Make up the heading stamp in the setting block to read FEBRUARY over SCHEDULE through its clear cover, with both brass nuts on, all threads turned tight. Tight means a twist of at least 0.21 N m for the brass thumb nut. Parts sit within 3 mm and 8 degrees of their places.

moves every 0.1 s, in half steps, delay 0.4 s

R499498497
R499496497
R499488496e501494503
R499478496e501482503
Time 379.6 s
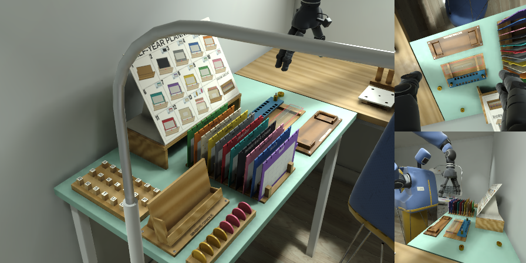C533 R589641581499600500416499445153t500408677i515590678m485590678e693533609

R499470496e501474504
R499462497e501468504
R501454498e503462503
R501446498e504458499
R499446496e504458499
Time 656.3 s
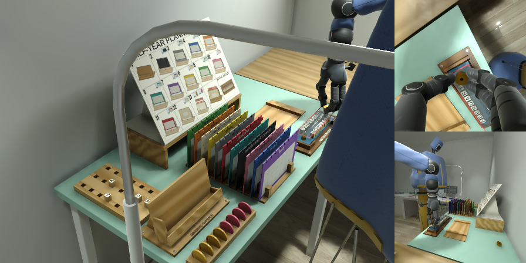C533 R620691588499600500539500408021t500478676i515521677m485522677e718560579

R499496496500416500500
R499496496500416500500t500498501i500501500m500501500e497490501
R499496496500414500500
R499498496502416501500
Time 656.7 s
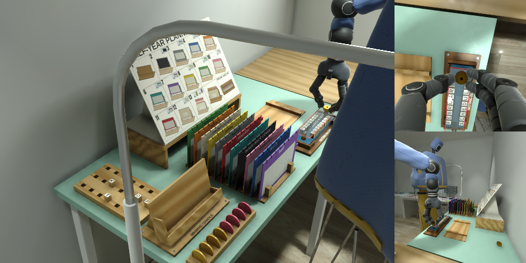C533 R620690588499600500587501451021t500478676i515521677m485522677e717558579

R500498494502416501500t500499500i500501500e500492500
R499496496500416500500t500502501i500497501m500497501
R499500496500416500500t500503501m500496501
R499502496499422502500t500504501i500496501e503496499
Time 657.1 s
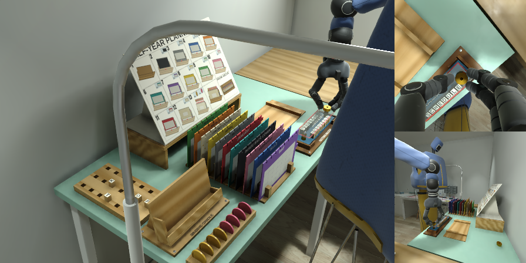C533 R619690588499600500597501524024t500477676i515522677m485523678e716556580

R501500496500452500500t500501500i500499500m500499500
R501500498500490500500t500507497i500495498m500494498
R499500497500534500500t500514494i500490496m500490496
R499498497500568500500t500510496i500493497m500492497
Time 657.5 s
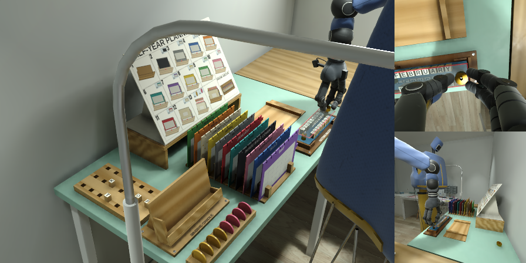C533 R620690587499600500569500572021t500477677i515521678m485521678e715554580

R498498499500582500500t500510496e503510499
R498496499500586500500t500511495i500492497m500491496
R498496499500586500500t500513495i500491497m500490496
R500496500500584500500t500514494i500490496m500489495
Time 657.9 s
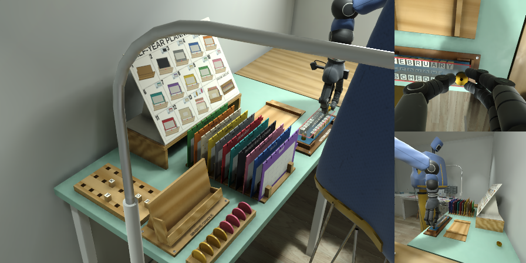C533 R620691587499600500562501579016t500480676i515518678m485519678e715554580

R500496500500586500500t500515494i500489496m500488496
R501496498500584500500
R500496500501584498500t500516493i500488495m500487495
R498496499498584499500i500488496
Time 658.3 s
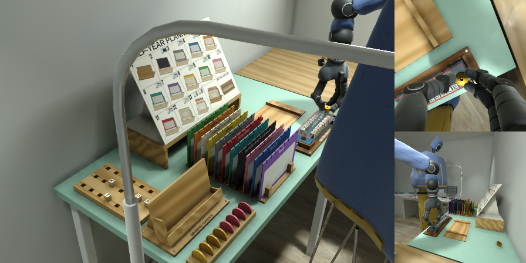C533 R620691588499600500597501525015t500481676i515518677m485518677e716556580

R501496498498584499500
R501496498500584500500e497496501
R501496498501586498500
R501496498500578500500t500512496i500491497m500490497
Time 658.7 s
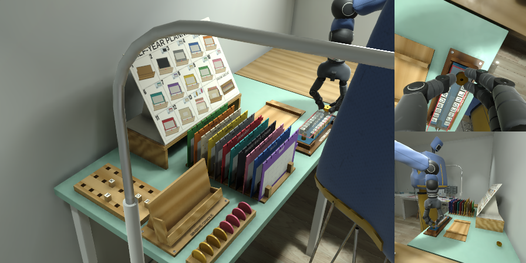C533 R620691588499600500592501461014t500481676i515517677m485518677e717560579

R501496498500548500500t500504499i500497499m500497499
Rt500499500i500501500m500501500
R499496497500502500500t500498500i500502500m500502500
Rt500497500i500503500m500503500
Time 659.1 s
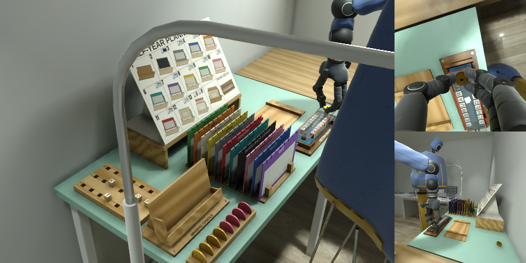C533 R620691588499600500549500413014t500481675i515517677m485518677e718560579

R499496496
hold
Ri500501500
Rt500499500i500502500m500501500
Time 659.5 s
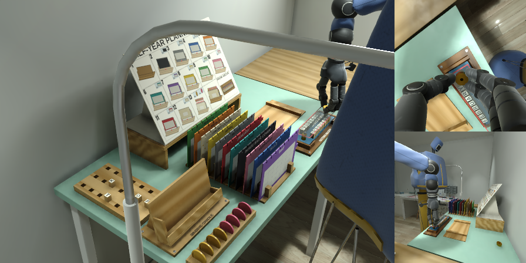C533 R620691589499600500529500404019t500479676i515519678m485520678e719561579

Rt500498500i500502500m500502500
Ri500502500
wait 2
R499496497500464500500e499494504
R497496497500428500500t500499500
R496492499502416501500
R499492497502416501500e500488500
